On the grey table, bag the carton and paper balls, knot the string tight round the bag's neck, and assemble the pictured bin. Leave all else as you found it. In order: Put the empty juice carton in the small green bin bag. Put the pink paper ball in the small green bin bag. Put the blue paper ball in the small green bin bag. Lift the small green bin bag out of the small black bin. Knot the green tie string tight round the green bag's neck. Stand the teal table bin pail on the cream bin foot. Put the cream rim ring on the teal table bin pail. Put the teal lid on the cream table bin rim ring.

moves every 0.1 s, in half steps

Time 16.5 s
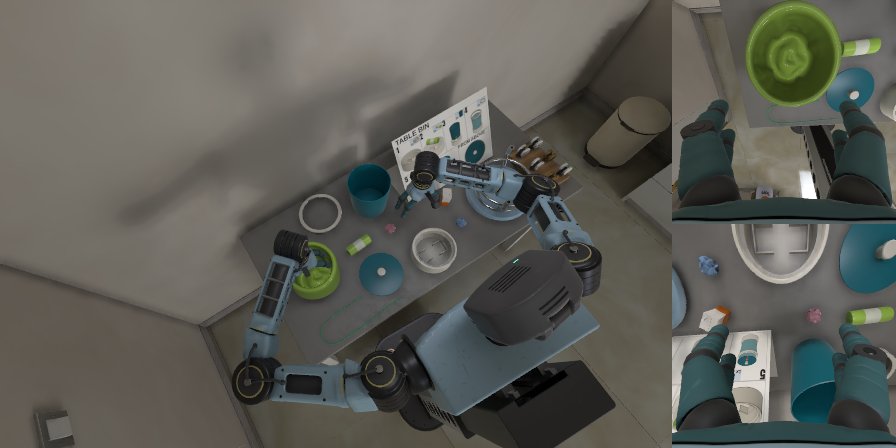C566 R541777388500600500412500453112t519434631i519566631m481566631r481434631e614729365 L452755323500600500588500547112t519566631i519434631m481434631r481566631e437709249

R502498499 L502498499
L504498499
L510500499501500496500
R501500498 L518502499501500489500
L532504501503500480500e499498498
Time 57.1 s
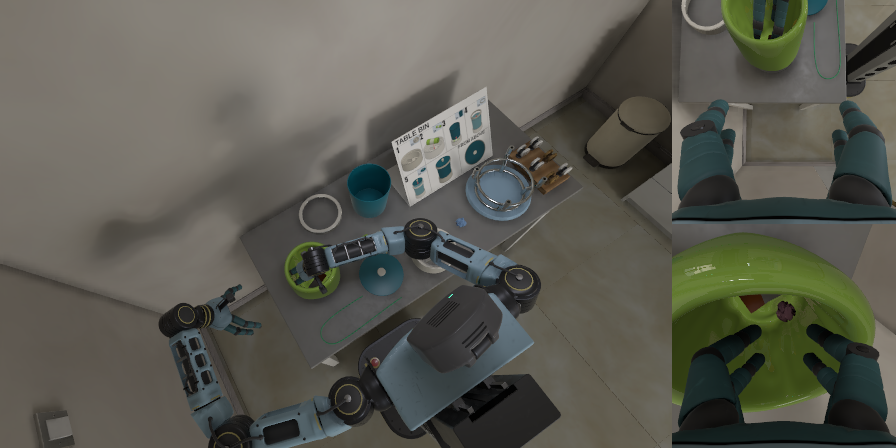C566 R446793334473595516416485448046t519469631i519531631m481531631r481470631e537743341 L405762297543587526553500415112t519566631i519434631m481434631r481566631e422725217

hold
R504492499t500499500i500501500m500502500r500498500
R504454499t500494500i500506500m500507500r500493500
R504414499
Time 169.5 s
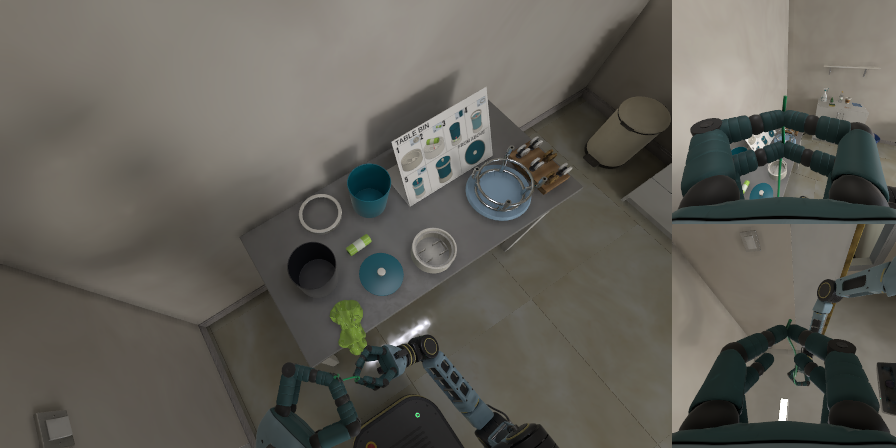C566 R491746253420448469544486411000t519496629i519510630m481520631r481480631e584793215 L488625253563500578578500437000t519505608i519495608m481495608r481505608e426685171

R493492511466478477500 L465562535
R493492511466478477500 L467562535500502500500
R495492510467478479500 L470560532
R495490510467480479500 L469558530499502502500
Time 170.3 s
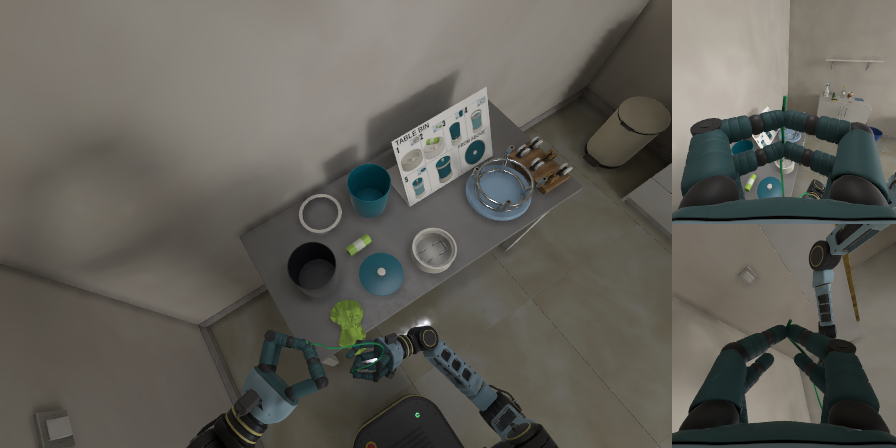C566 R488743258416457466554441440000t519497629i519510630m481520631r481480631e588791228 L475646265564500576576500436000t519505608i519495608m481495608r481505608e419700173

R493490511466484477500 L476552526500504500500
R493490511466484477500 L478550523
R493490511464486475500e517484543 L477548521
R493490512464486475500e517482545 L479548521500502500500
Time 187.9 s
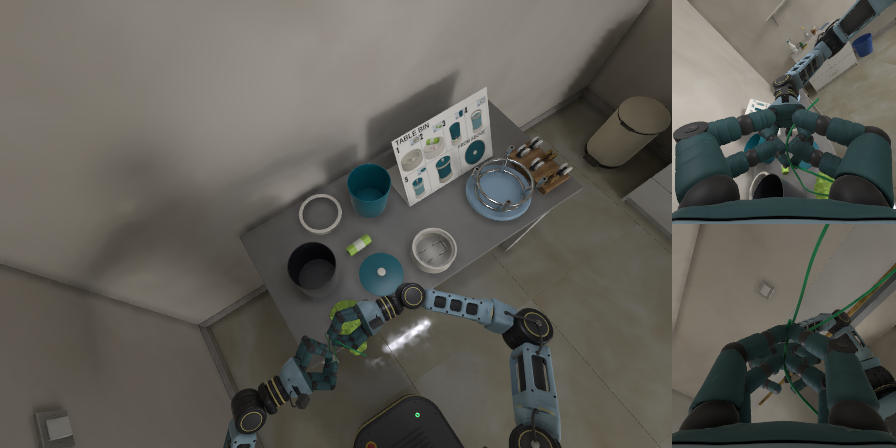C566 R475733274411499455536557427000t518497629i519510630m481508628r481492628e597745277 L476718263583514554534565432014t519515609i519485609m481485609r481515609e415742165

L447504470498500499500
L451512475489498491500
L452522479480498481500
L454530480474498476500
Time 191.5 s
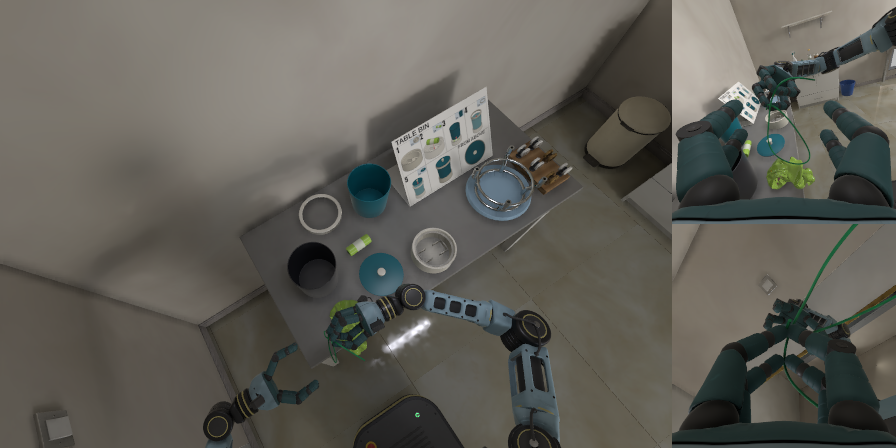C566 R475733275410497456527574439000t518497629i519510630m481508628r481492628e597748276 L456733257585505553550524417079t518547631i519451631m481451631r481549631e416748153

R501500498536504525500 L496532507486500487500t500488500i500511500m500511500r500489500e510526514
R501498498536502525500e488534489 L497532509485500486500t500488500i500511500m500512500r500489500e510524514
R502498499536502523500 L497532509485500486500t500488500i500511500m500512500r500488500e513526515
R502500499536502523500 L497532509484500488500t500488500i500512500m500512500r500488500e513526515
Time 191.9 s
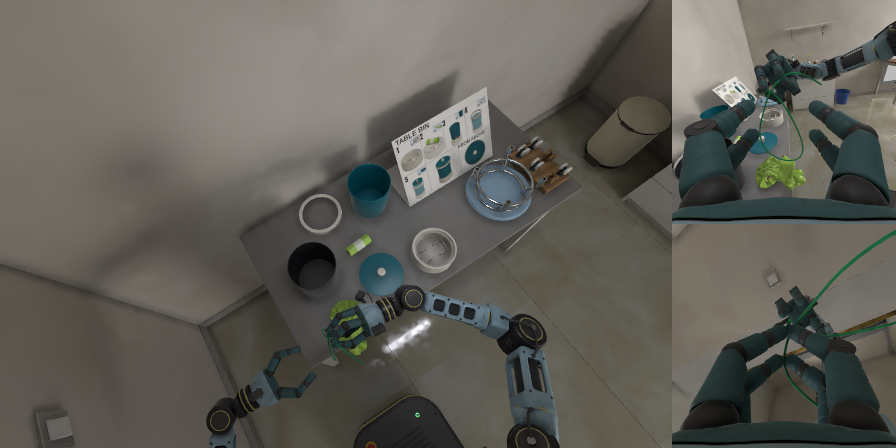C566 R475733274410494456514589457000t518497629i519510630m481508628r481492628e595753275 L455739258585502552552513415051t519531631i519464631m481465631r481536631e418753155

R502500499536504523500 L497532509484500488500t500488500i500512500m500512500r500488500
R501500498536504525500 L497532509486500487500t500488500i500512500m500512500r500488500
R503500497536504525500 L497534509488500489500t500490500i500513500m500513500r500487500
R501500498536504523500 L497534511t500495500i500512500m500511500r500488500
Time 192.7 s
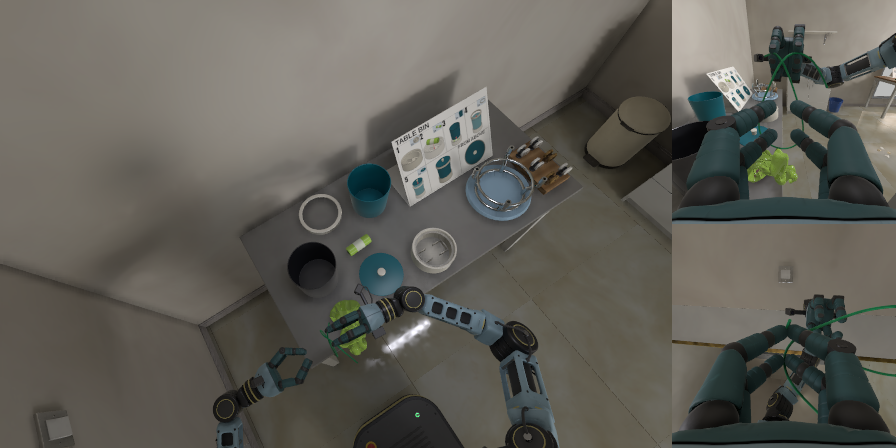C566 R475733275411487457486599500000t518497629i519510630m481508628r481492628e593761271 L454751263586500552552500414011t519513631i519486631m481486631r481514631e421759159

R501500498536506523500 L500536513t500501500
R502500499536506523500 L500536513t500503501
R502500499536506523500 L500536513
R501498498536506523500 L500536513m500499500
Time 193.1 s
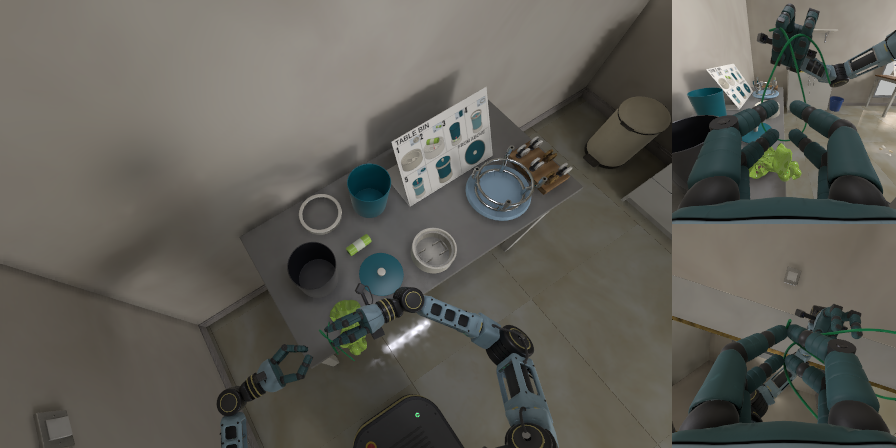C566 R475733275411484457473594522000t518497629i519510630m481508628r481492628e591764269 L453758265586500552552500414011t519513631i519486631m481487631r481513631e423761162

R501498498530506518500 L501528510
R501500498518502511500 L502516506
hold
R501500498502500501500
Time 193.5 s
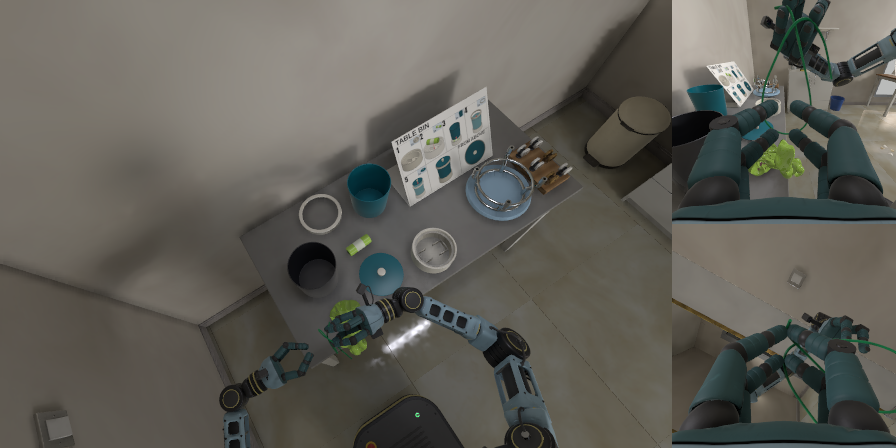C566 R475733275412483456466587535000t518497629i519510630m481508628r481492628e590766267 L453761267586500552552500414011t519514631i519486631m481486631r481514631e424762164

R501498498
hold
L509502502
L526506509
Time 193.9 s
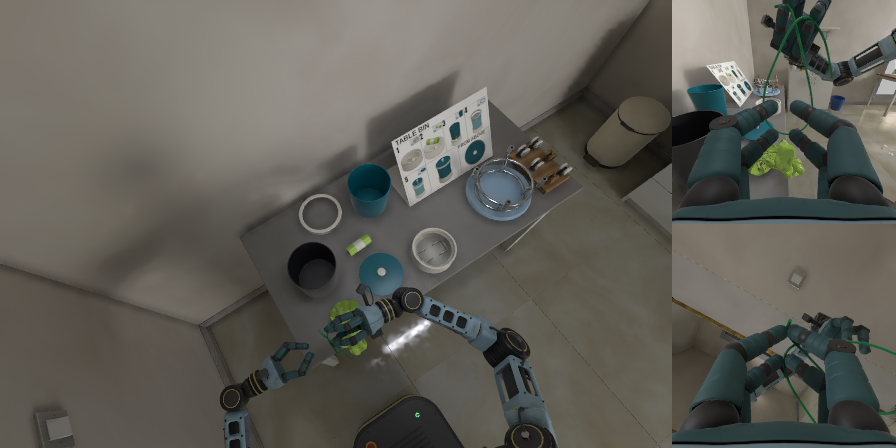C566 R475733275412483457466587535000t518497629i519510630m481508628r481492628e590766268 L454762267585500552552500415011t519514631i519486631m481486631r481514631e424763164

L541510517e507504517
L546508522
L547506524
L545504526
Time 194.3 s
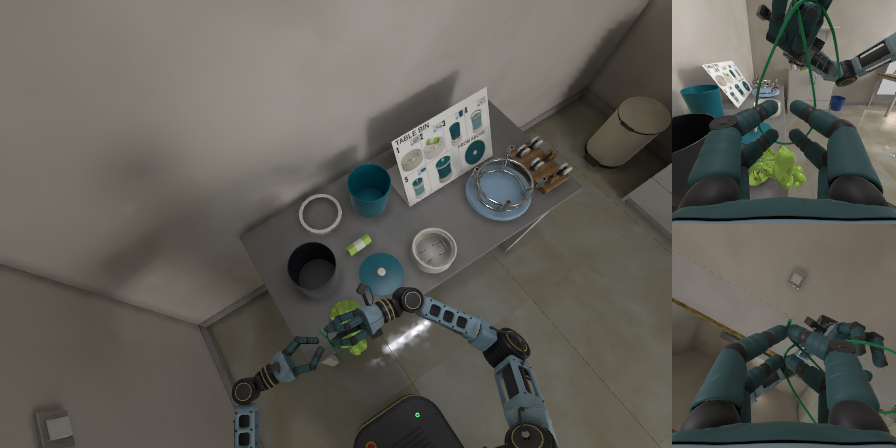C566 R475733275412483457466587535000t518497629i519510630m481508628r481492628e590766267 L461763271586500552552500414011t519514631i519486631m481486631r481514631e425764166

L543500527
L543498527
L543498525
L543498525
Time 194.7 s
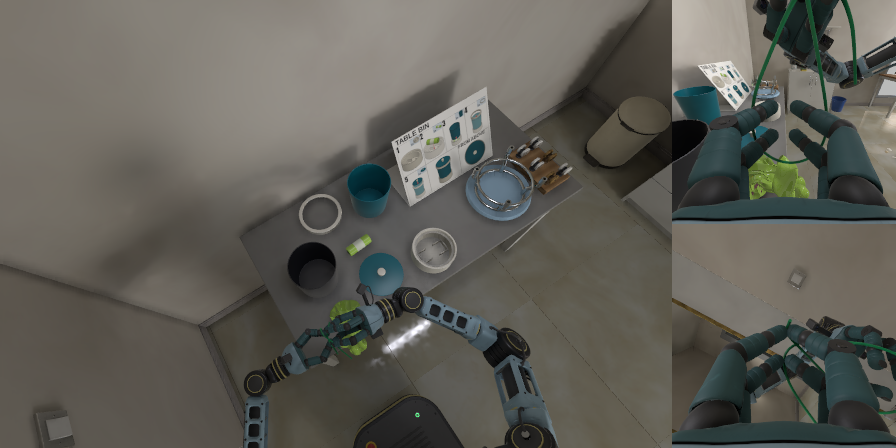C566 R475733275412483457466587535000t518497629i519510630m481508628r481492628e590766267 L469763276586500552552500414011t519514631i519486631m481486631r481514631e428765171

R501500498502500501500 L541500517
R501500498503500503500 L535498504498500499500
R501498498506502505500 L531498487493500498500
R501498498508502506500 L526498469490500495500
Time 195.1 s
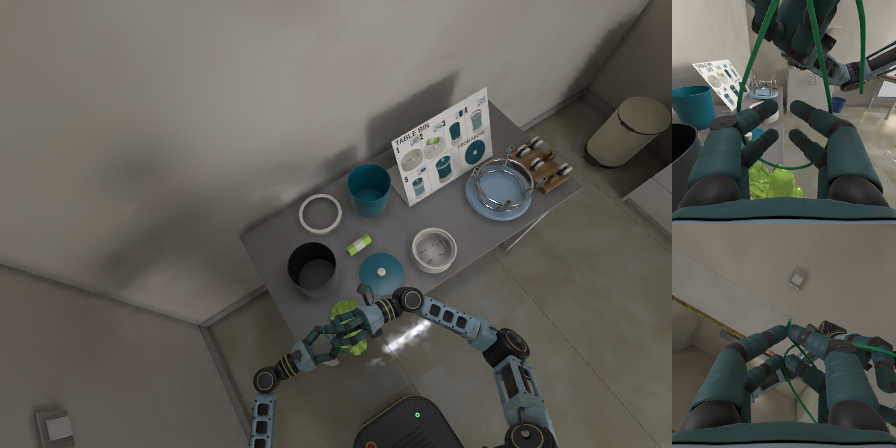C566 R475733275412482457464586537000t518497629i519510630m481508628r481492628e589767267 L475763277586501552552497414011t519514631i519486631m481486631r481514631e429766172

R501498498511502507500 L523500458489500493500
R501500498512502507500 L519500453489500493500e486498458
R501498498512502507500 L519500453489500493500
R501498498511502507500 L517500453488500493500
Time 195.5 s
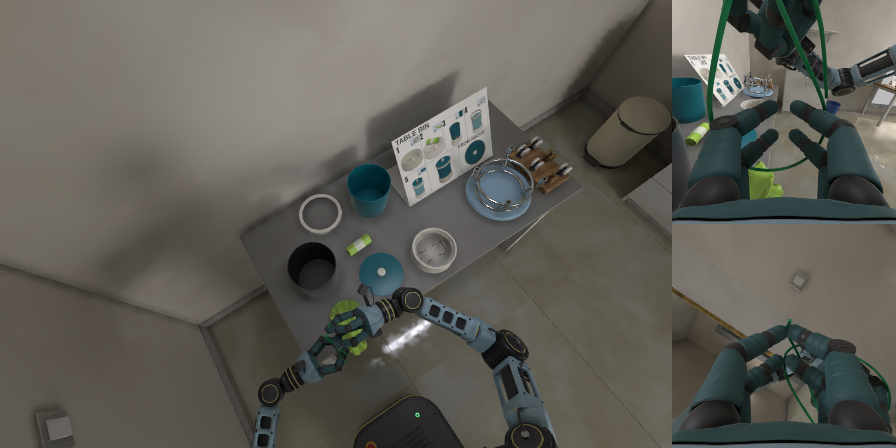C566 R475733275412481456461581544000t518497629i519510630m481508628r481492628e589768266 L478764269585500552552489415011t519514631i519486631m481486631r481514631e427766165

R501498498509502508500 L518498455487500491500
R501500498509502508500 L516498456485500492500
R501500498506502507500 L515498464489502493500
L508500477
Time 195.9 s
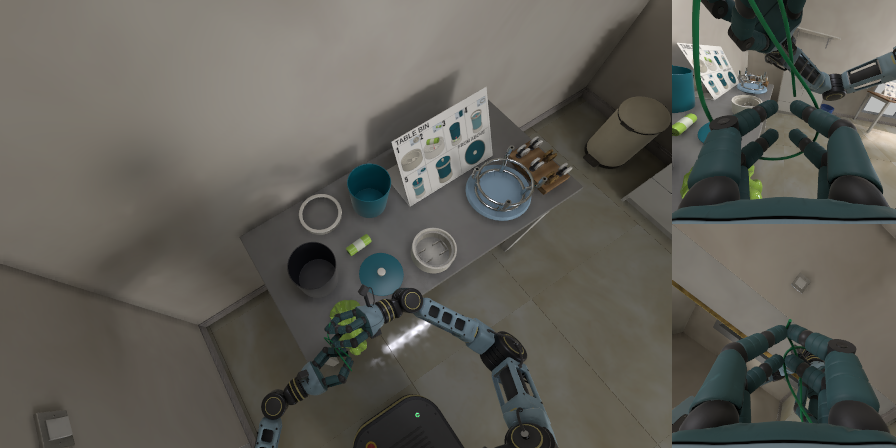C566 R475733274412479457458578547000t518497629i519510630m481508628r481492628e588769266 L481763263585500552551480417011t519514631i519486631m481486631r481514631e425765158

L503498491498502499500
hold
hold
L501500498
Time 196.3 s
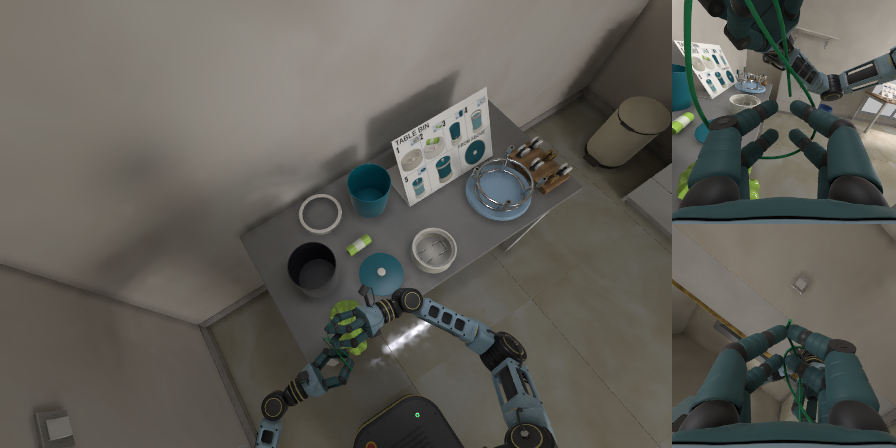C566 R475733275412479457458577548000t518497629i519510630m481508628r481492628e588769265 L481763262586501552551479416011t519514631i519486631m481486631r481514631e425765157

hold
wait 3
L508494498t500503500i500497500m500497500r500504500
L512488499t500504500i500496500m500496500
L511478501t500504500r500504500
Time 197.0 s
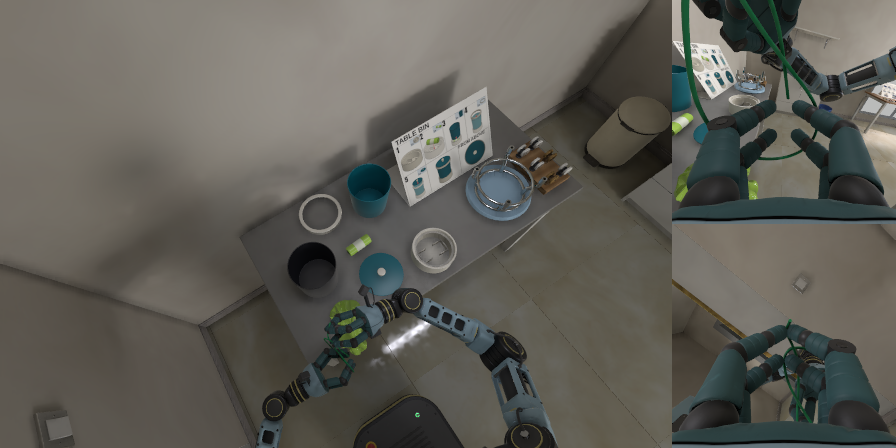C566 R475733274412479457458577548000t518497629i519510630m481508628r481492628e588769265 L482762262586501552551479416017t519517631i519484631m481484631r481517631e425765157

L504468505
L496460507
L494456508
L494456508
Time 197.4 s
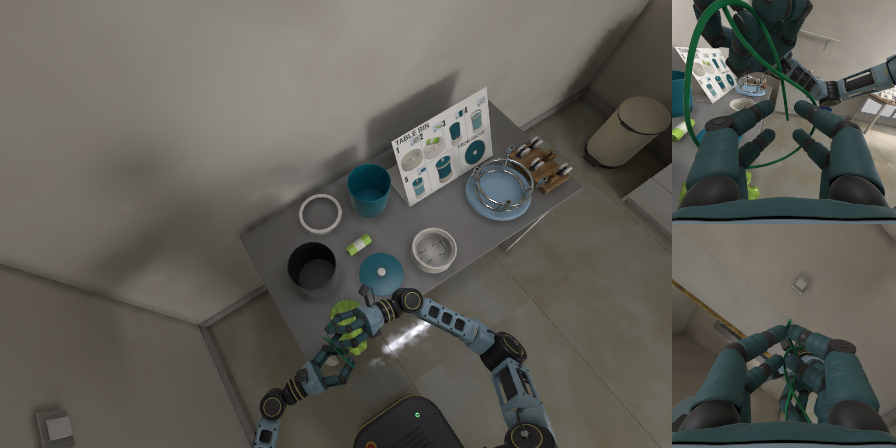C566 R475733274412479457458577548000t518497629i519510630m481508628r481492628e588769265 L481756264586501552551479416020t519518631i519482631m481482631r481518631e424763159

L494460508
L497472505
L499484502
hold
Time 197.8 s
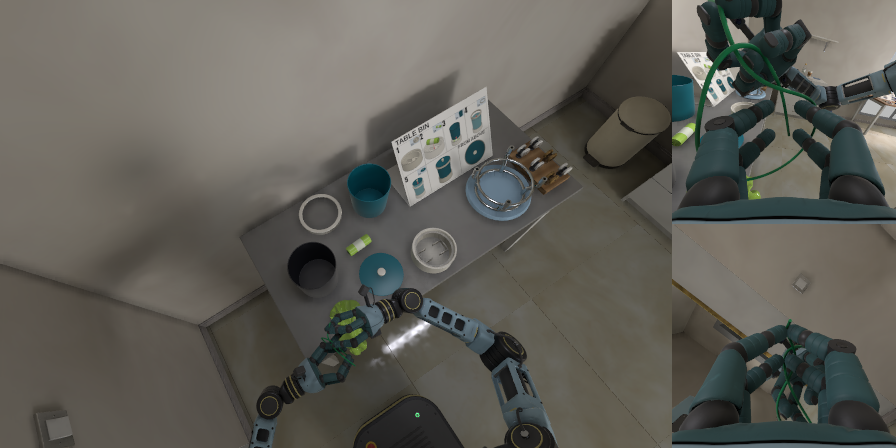C566 R475733274412479457458577548000t518497629i519510630m481508628r481492628e588769265 L481751265586501552551479416020t519518631i519482631m481482631r481518631e423761161

hold
hold
hold
hold
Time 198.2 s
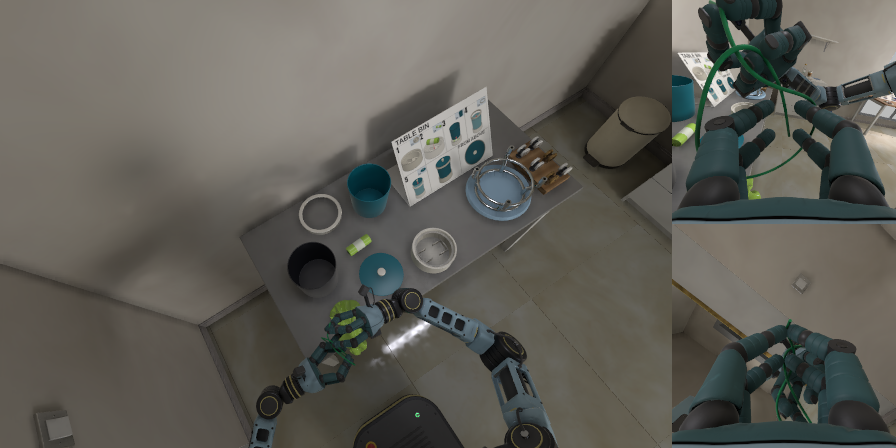C566 R475733274412479457458577548000t518497629i519510630m481508628r481492628e588769265 L480751265586501552551479416020t519518631i519482631m481482631r481518631e423761161

hold
hold
hold
L501500496497498490500
L498500494495498483500
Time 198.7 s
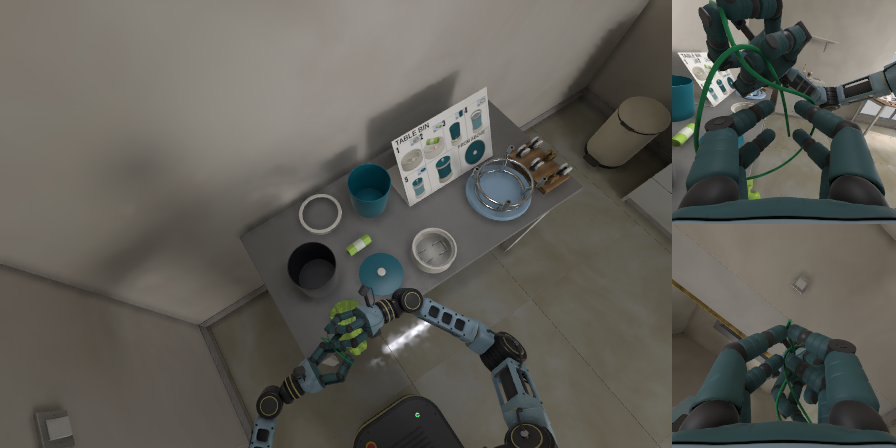C566 R475733274412479457458577548000t518497629i519510630m481508628r481492628e588769265 L480751265585500552551478417020t519518631i519482631m481482631r481518631e423762161

L498500494497498484500
hold
hold
L501500498
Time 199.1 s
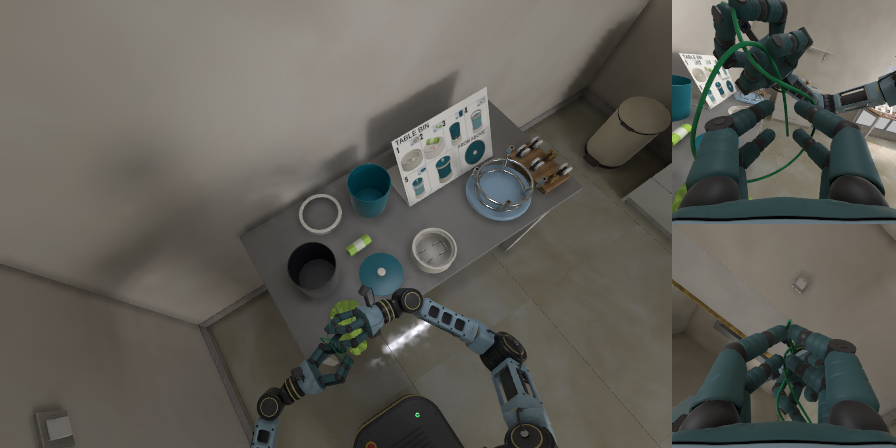C566 R475733274412479457458577548000t518497629i519510630m481508628r481492628e588769265 L480751264585494553550474417020t519518631i519482631m481482631r481518631e424764160

hold
hold
hold
hold
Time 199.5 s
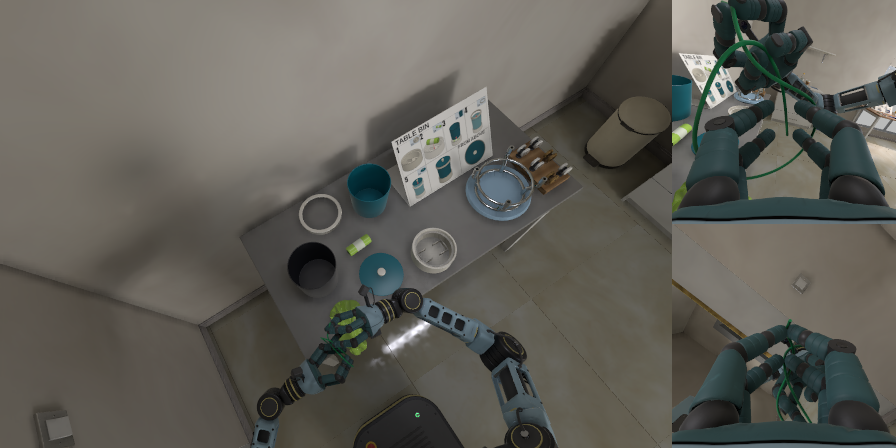C566 R475733274412479457458577548000t518497629i519510630m481508628r481492628e588769265 L480751264585494553550474417020t519518631i519482631m481482631r481518631e424764159

hold
hold
hold
Lt500495500i500506500m500505500r500494500
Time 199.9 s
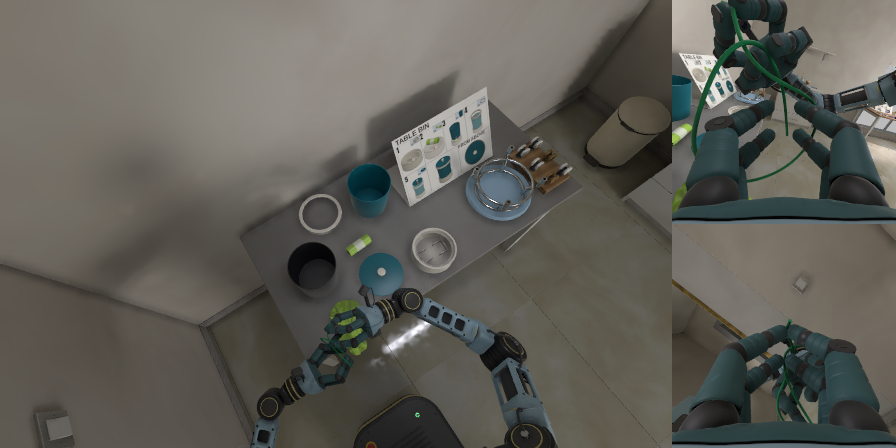C566 R475733274412479457458577548000t518497629i519510630m481508628r481492628e588769265 L480751264585494553550474417020t519518631i519482631m481482631r481518631e424764159

hold
Lt500495500i500506500m500505500r500494500
Lt500495500i500506500m500505500r500494500
Lt500495500i500506500m500505500r500494500
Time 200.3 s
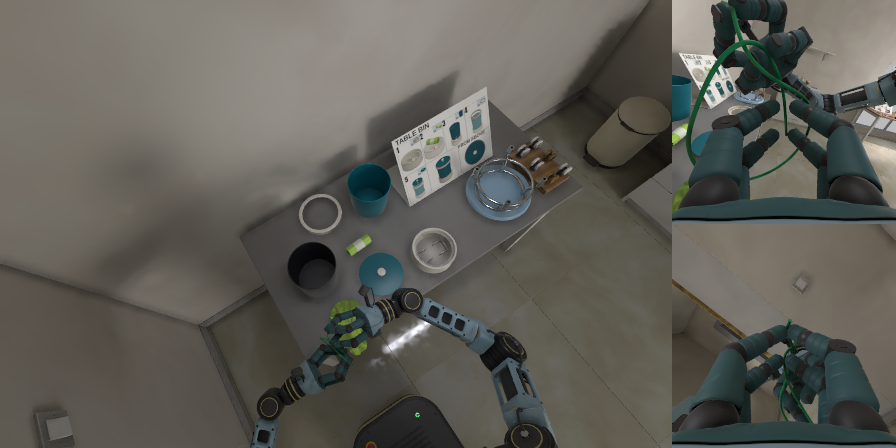C566 R475733274412479457458577548000t518497629i519510630m481508628r481492628e588769265 L480751264585494553550474417007t519512631i519489631m481488631r481512631e424764159

Lt500495500i500506500m500505500r500494500
Lt500495500i500506500m500505500r500494500
Lt500494500i500506500m500505500r500494500
Lt500493499i500507499m500506499r500493499
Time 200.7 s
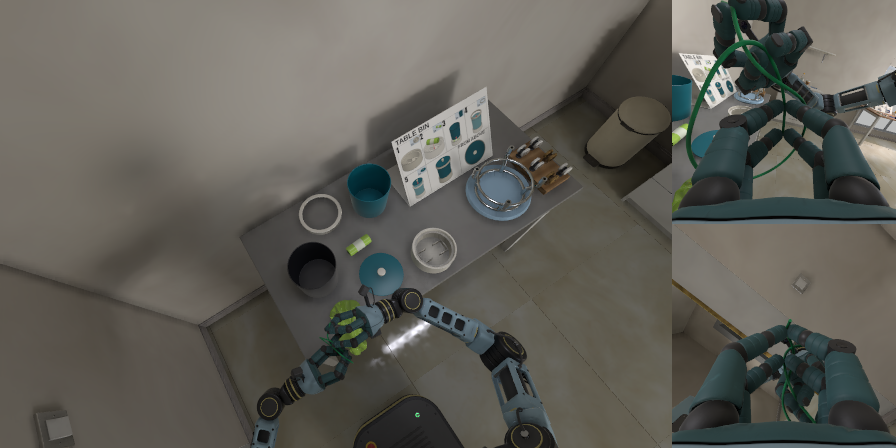C566 R475733274412479457458577548000t518497629i519510630m481508628r481492628e588769265 L480751264585494553550474417000t518509632i519493633m481491632r481507632e424764159

Lt500497499i500504499m500507499
Li500504498m500506499r500495498
Lt500487494i500518491m500516492r500483491
Lt500477487i500532479m500531480r500468479
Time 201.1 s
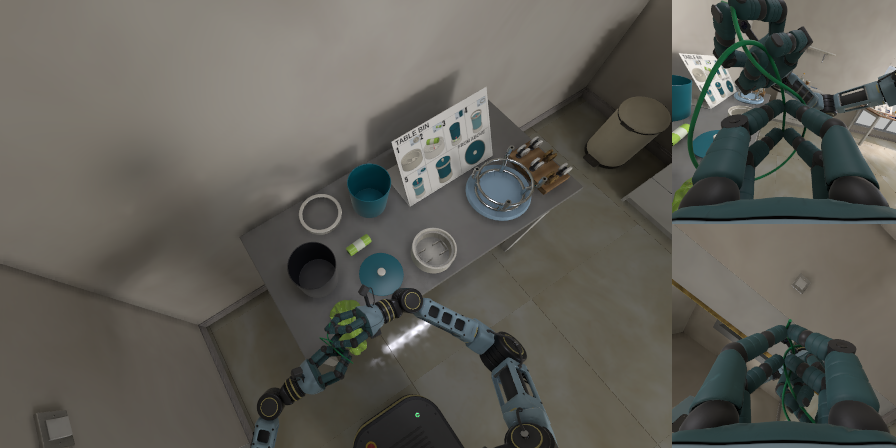C566 R475733274412479457458577548000t518497629i519510630m481508628r481492628e588769265 L480751264585494553550474417000t518508632i519493633m481492633r481506633e424764159

Lt500468479i500543465m500541466r500458465
Lt500469479i500542464m500541466r500458464
Li500541465r500460465
Li500540466r500460466
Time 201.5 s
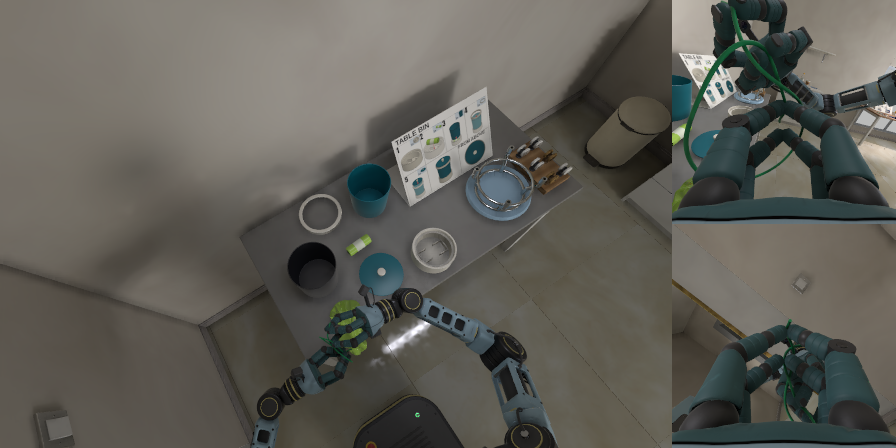C566 R475733274412479457458577548000t518497629i519510630m481508628r481492628e588769265 L480751264585494553550474417000t518505631i519496632m481495631r481504632e424764159

hold
hold
hold
hold
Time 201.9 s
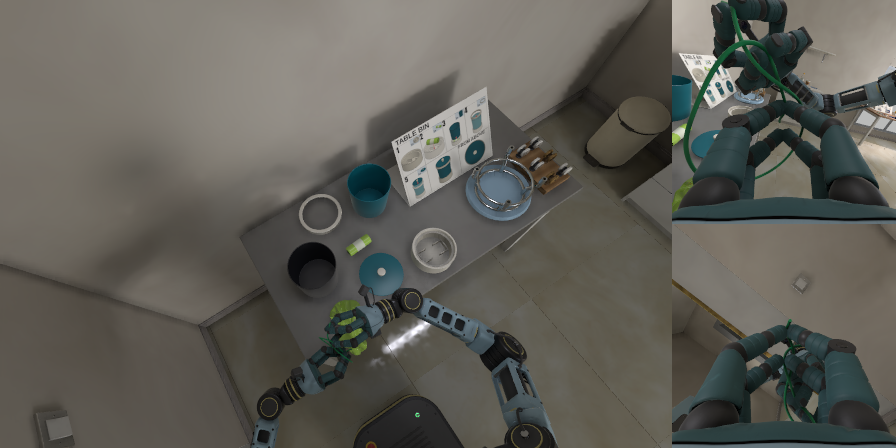C566 R475733274412479457458577548000t518497629i519510630m481508628r481492628e588769265 L480751264585494553550474417000t518505631i519496632m481495631r481504632e424764159

hold
hold
hold
hold
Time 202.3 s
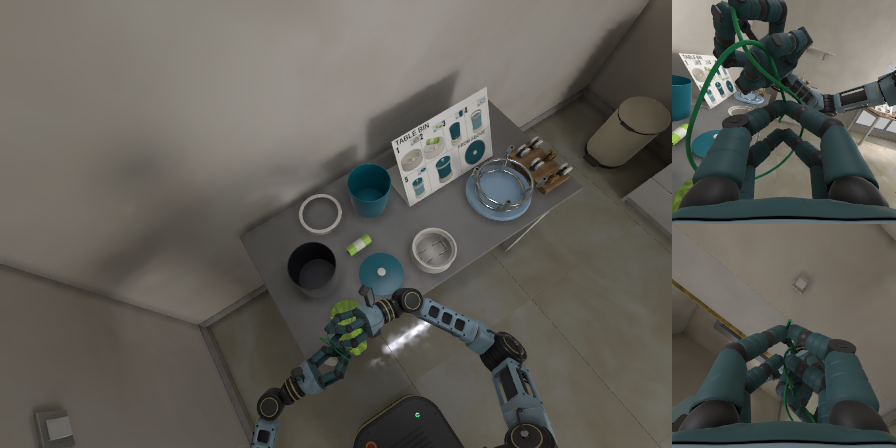C566 R475733274412479457458577548000t518497629i519510630m481508628r481492628e588769265 L480751264585494553550474417000t518505631i519496632m481495631r481504632e424764159

hold
hold
Rm500505502r500494502
Rm500508503r500493503
hold
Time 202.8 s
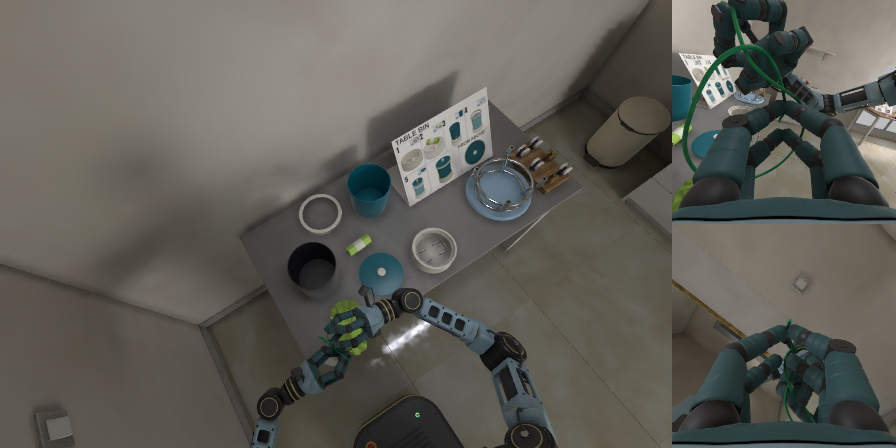C566 R475733274412479457458577548000t518497629i519510630m481511629r481489629e588769265 L480751264585494553550474417000t518505631i519496632m481495631r481504632e424764159

Rm500506502r500494502
Rm500506501r500495501
Rr500495500
Rm500505500r500496500
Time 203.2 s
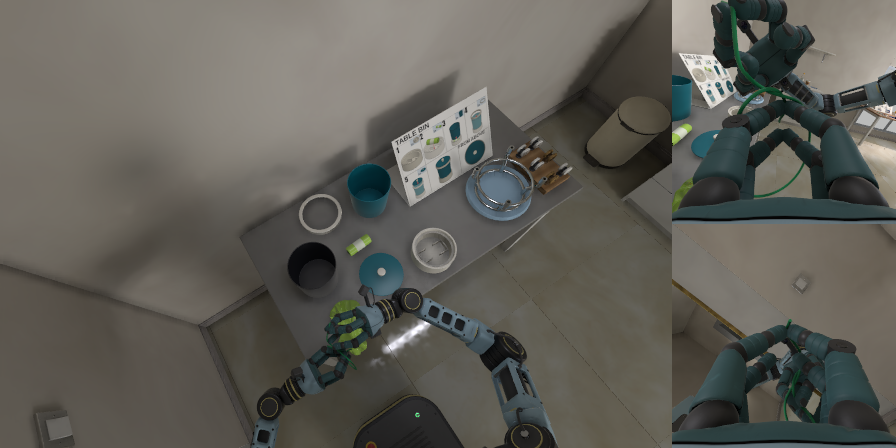C566 R475733274412479457458577548000t518497629i519510630m481518631r481483631e588769265 L480751264585494553550474417000t518505631i519496632m481495631r481504632e424764159

Rm500504500r500495500
hold
hold
hold
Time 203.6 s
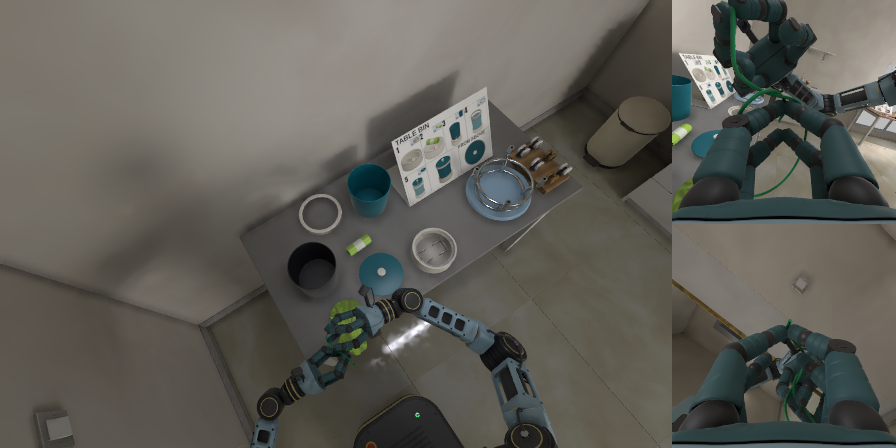C566 R475733274412479457458577548000t518497629i519510630m481522631r481478631e588769265 L480751264585494553550474417000t518505631i519496632m481495631r481504632e424764159

hold
R502498499496498495500 L488494489490498503500e483476491
R502498499491496490500 L473490481481498506500
R501498498485496486500 L465486475473498506500
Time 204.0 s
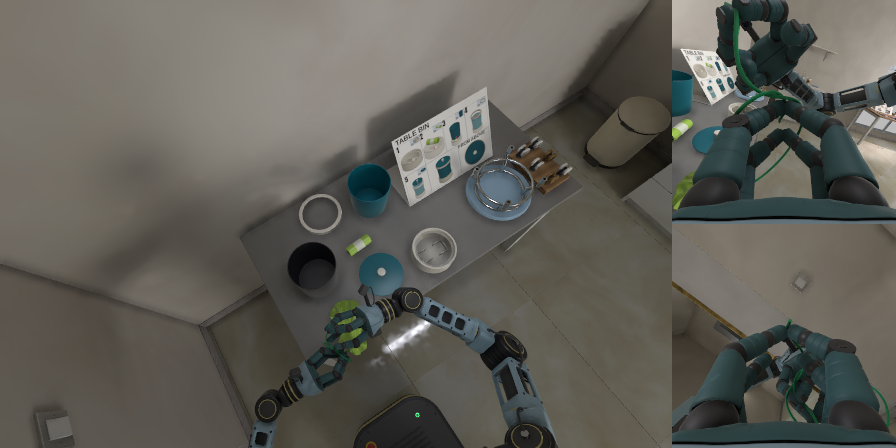C566 R475733275412480456460579546000t518497629i519510630m481522631r481478631e588768266 L478751263584498554551471419000t518505631i519496632m481495631r481504632e422760158

R501498498483496484500 L465480475468498505500
R501498498482496482500 L470476477465496500500
R502498499480496481500 L473472479461492495500
R503500497479496479500 L477470480460492491500
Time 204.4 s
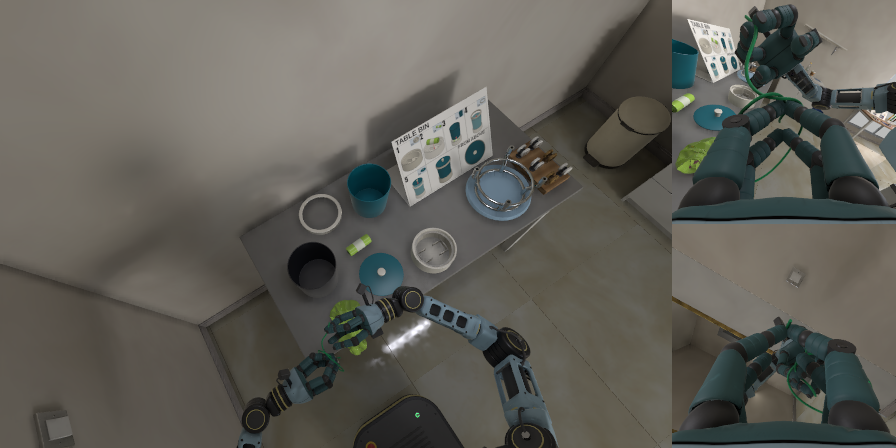C566 R475733274412485456467588535000t518497629i519510630m481522631r481478631e590765268 L472748259583510555553455428000t518505631i519496632m481495631r481504632e417751153

R505500496480496481500 L479472479460492491500
R510502493490500486500 L482474480467498501500
R514504492504504493500 L485480484477504513500
R517508489518506499500 L490484486487510527500
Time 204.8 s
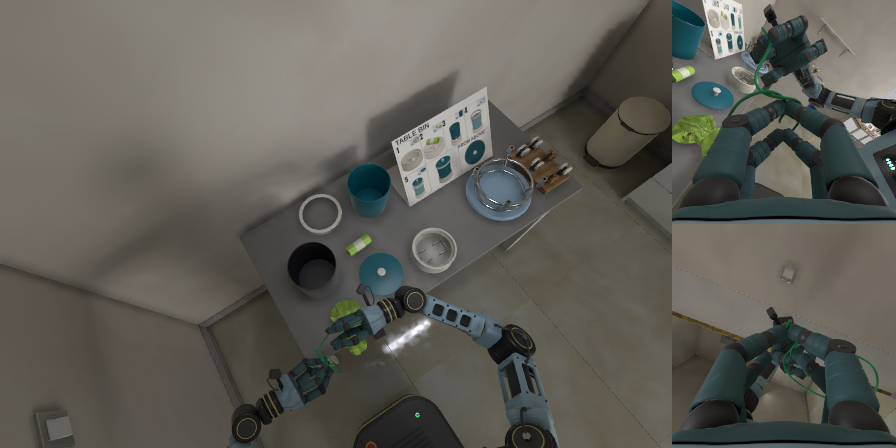C566 R476734274411490457476593529000t518497629i519510630m481522631r481478631e593763269 L469743256582521554554441440000t518505631i519496632m481495631r481504632e414744151

R521512486528508504500e532494497 L492488488496514535500
R524512482531510507500 L494492487499518540500
R527514484533510507500 L497494488500518542500
R526514482533510507500 L497492488500518542500
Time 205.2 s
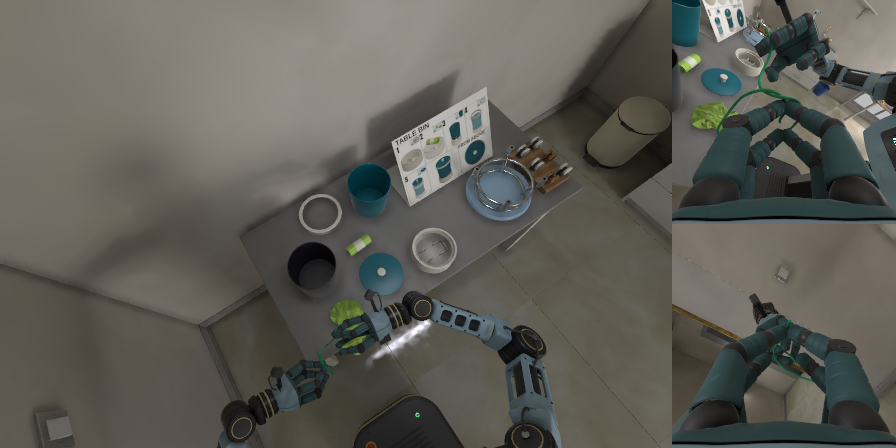C566 R479736272409494460475587544000t518497629i519510630m481522631r481478631e599762268 L467742254580537546560450437000t518505631i519496632m481495631r481504632e413739155

R526514482534510509500 L497494488500518542500
R524514482534510509500 L495494489500518542500
R526514482534510509500 L497494488500518542500e499468532
R526512482533510507500 L497494488500518542500e499464532
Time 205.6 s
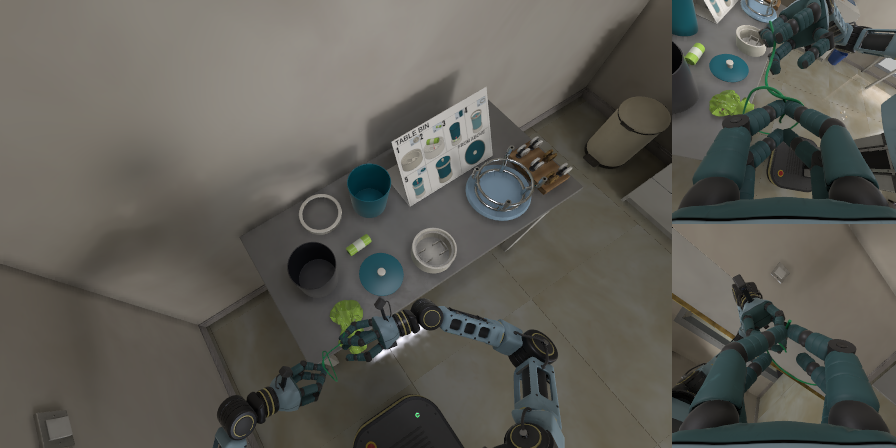C566 R484739269406497466475573564000t518497629i519510630m481522631r481478631e605762266 L466742252572559537563467430000t518505631i519496632m481495631r481504632e412734160

R526514482533510507500 L497494488500518542500
R526514482533510507500 L497494488500518542500
R523514481533510507500 L497494488500518542500
R523514481535510506500 L499496488500520542500
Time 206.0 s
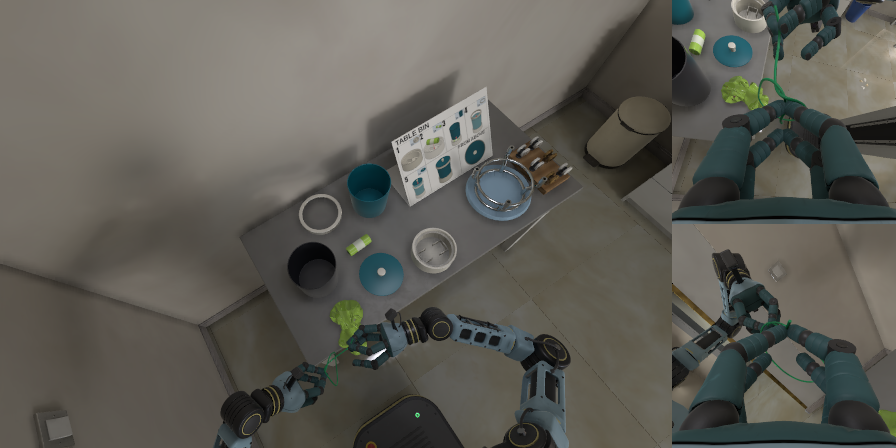C566 R488741267404500471476559577000t518497629i519510630m481522631r481478631e612762262 L465742250560574530562481424000t518505631i519496632m481495631r481504632e413729166

R523514481534510509500 L498494486500520542500
R526514482534510509500 L498496486498518542500
R524514482531510507500 L499496488499516540500
R517508487522508504500 L500496492500512527500
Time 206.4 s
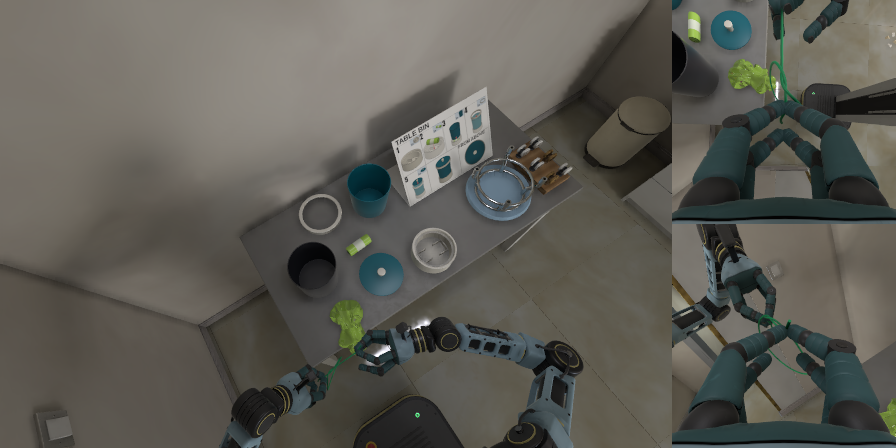C566 R492744264403500477479541589000t518497629i519510630m481522631r481478631e619761258 L464741248543587524555495417000t518505631i519496632m481495631r481504632e414724171

hold
R501500498504500501500 L499498496499502504500
hold
hold
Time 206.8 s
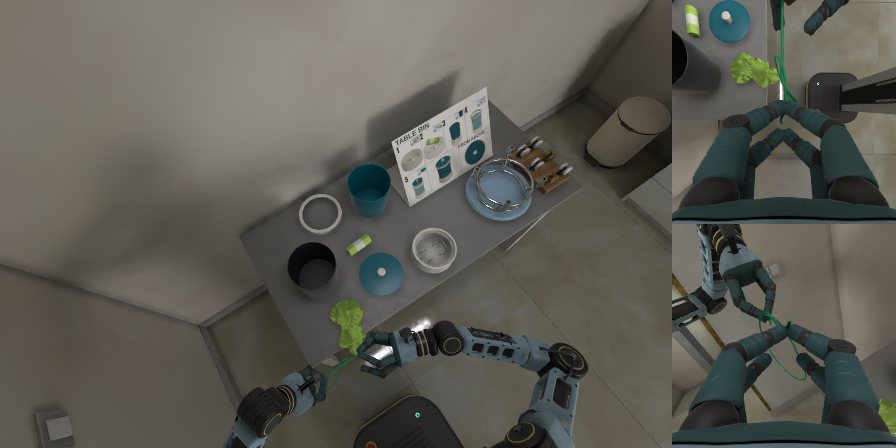C566 R493745263402500480481533592000t518497629i519510630m481522631r481478631e620761257 L464741247536591522552500415000t518505631i519496632m481495631r481504632e414723172

hold
hold
hold
hold
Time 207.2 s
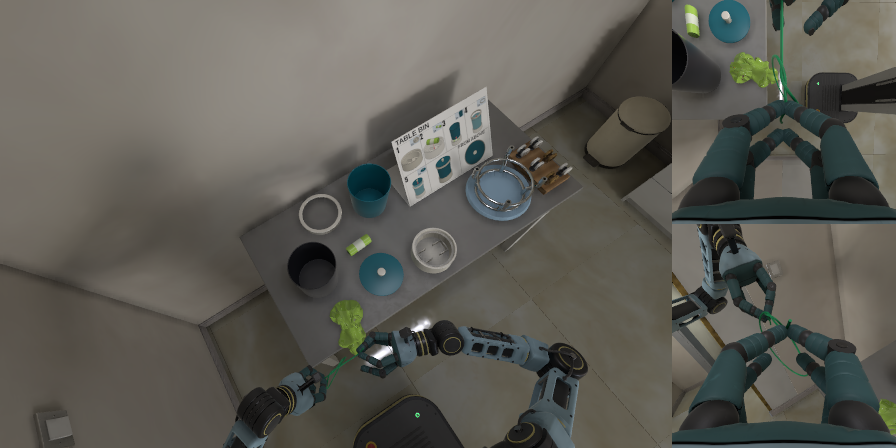C566 R493745263402500479481534592000t518497629i519510630m481522631r481478631e620761257 L464741247536591522552500415000t518505631i519496632m481495631r481504632e414723172

hold
hold
hold
hold
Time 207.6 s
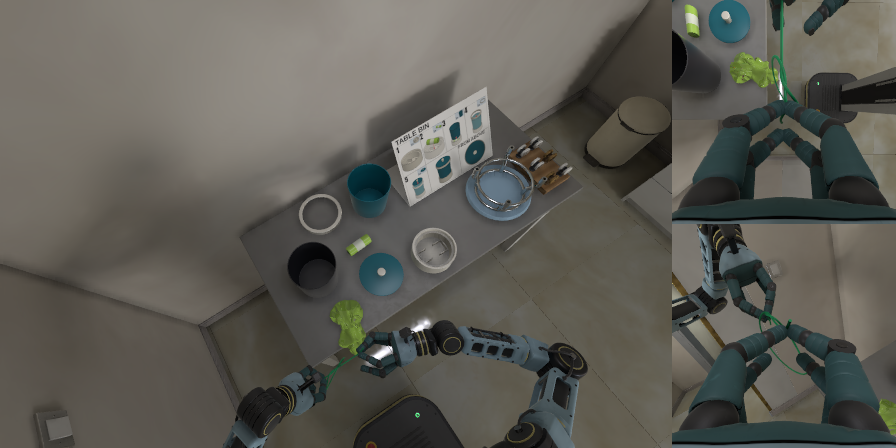C566 R493745263402500479481534592000t518497629i519510630m481522631r481478631e620761257 L464741247536591522552500415000t518505631i519496632m481495631r481504632e414723172

hold
hold
hold
hold
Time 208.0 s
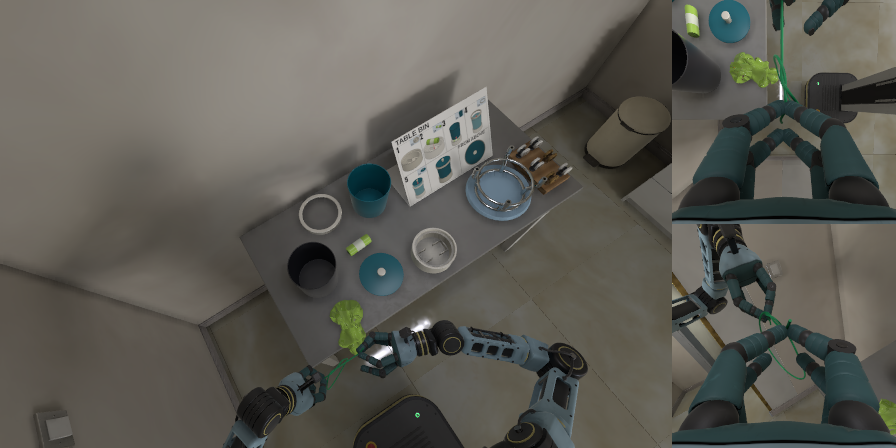C566 R493745263402500479481534592000t518497629i519510630m481522631r481478631e620761257 L464741247536591522552500415000t518505631i519496632m481495631r481504632e414723172

hold
hold
hold
hold
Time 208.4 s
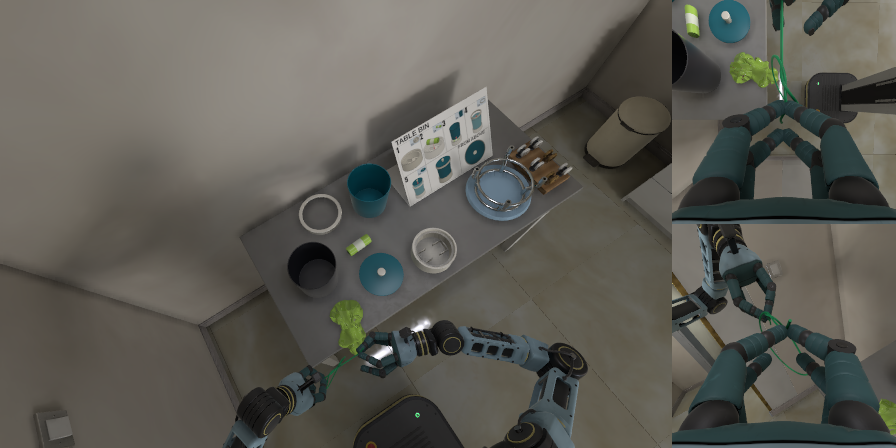C566 R493745263402500479481534592000t518497629i519510630m481522631r481478631e620761257 L464741247536591522552500415000t518505631i519496632m481495631r481504632e414723172

hold
hold
hold
hold
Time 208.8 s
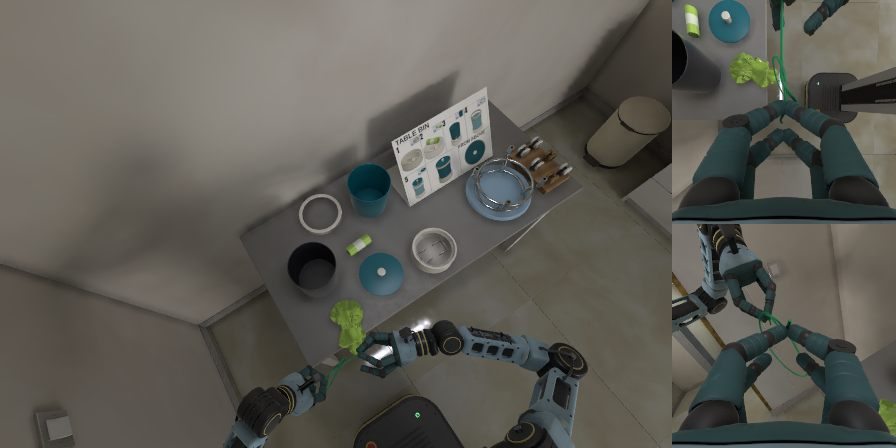C566 R493745263402500479481534592000t518497629i519510630m481522631r481478631e620761257 L464741247536591522552500415000t518505631i519496632m481495631r481504632e414723172

hold
hold
hold
hold
